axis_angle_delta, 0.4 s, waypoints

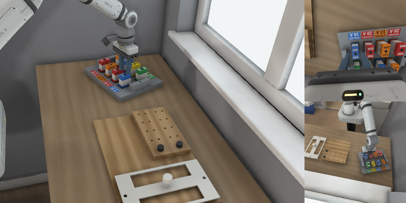R 637 309 102, 2 0 -100, -35 94 0, 35. Camera 309 -837 776, 31 76 -57, 94 -32 7

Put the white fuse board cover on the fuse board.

position: -0.3 -4.7 8.2; rotation: 0.01 0.12 0.99 1.5; gripper: 4.0
